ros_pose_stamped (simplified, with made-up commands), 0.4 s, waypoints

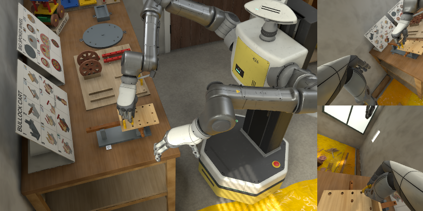R 720 0 151, 2 2 -100, 69 73 3, 0, tips 17 39 134, 17 62 135, 7 49 68, -11 47 60. L 688 321 293, 0 0 -100, -86 52 0, 104, tips 9 10 133, 25 -112 135, 7 -113 135, -11 -113 131. Base. Camera 996 826 1174, -29 -60 -74, -88 47 -3
right_pose: {position: {x: 0.7199, y: 0.0003, z: 0.1511}, orientation: {x: 0.370, y: 0.929, z: 0.015, w: 0.004}}
right_gripper: {position: 0.0003}
right_thumb: {thumb_x: 0.0167, thumb_y: 0.0390, thumb_z: 0.1338}
right_index: {index_x: 0.0171, index_y: 0.0624, index_z: 0.1353}
right_middle: {middle_x: 0.0069, middle_y: 0.0486, middle_z: 0.0681}
right_ring: {ring_x: -0.0111, ring_y: 0.0471, ring_z: 0.0600}
left_pose: {position: {x: 0.6879, y: 0.3209, z: 0.2930}, orientation: {x: -0.492, y: 0.871, z: 0.000, w: 0.002}}
left_gripper: {position: 0.1037}
left_thumb: {thumb_x: 0.0088, thumb_y: 0.0100, thumb_z: 0.1331}
left_index: {index_x: 0.0249, index_y: -0.1124, index_z: 0.1349}
left_middle: {middle_x: 0.0065, middle_y: -0.1126, middle_z: 0.1353}
left_ring: {ring_x: -0.0113, ring_y: -0.1132, ring_z: 0.1313}
base: {forward: 0.0000, left: 0.0000, turn_left: 0.000}

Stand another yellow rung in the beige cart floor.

right_pose: {position: {x: 0.7212, y: 0.0009, z: 0.1414}, orientation: {x: 0.370, y: 0.929, z: -0.013, w: -0.012}}
right_gripper: {position: 0.0000}
right_thumb: {thumb_x: 0.0175, thumb_y: 0.0471, thumb_z: 0.1317}
right_index: {index_x: 0.0183, index_y: 0.0545, index_z: 0.1329}
right_middle: {middle_x: 0.0069, middle_y: 0.0485, middle_z: 0.0679}
right_ring: {ring_x: -0.0110, ring_y: 0.0471, ring_z: 0.0600}
left_pose: {position: {x: 0.6883, y: 0.3212, z: 0.2927}, orientation: {x: -0.492, y: 0.871, z: 0.001, w: 0.002}}
